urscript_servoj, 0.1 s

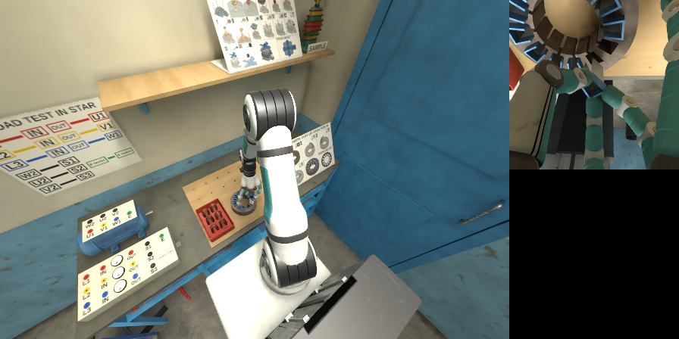R joints 19 32 119 1 44 129, 427 -120 111, -24 10 -97, -84 -52 16, 16, tips 0 -16 146, 89 -29 145, 9 13 145, -9 13 146, -89 -29 145. Torso joints 791. Base. Camera 7 142 886, 55 -37 -75, -56 -83 0
servoj([0.3292, 0.5546, 2.0766, 0.0253, 0.7739, 2.2503])
rq_move(229)
set_thumb([0.000, -0.016, 0.146])
set_index([0.089, -0.029, 0.145])
set_middle([0.009, 0.013, 0.145])
set_ring([-0.009, 0.013, 0.146])
set_little([-0.089, -0.029, 0.145])
set_torso([0.791])
set_base([0.000, 0.000, 0.0000])

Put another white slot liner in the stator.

servoj([0.3359, 0.5847, 2.0557, 0.0392, 0.7795, 2.2309])
rq_move(253)
set_thumb([0.000, -0.008, 0.141])
set_middle([0.006, 0.006, 0.142])
set_ring([-0.005, 0.006, 0.142])
set_base([0.000, 0.000, 0.0002])
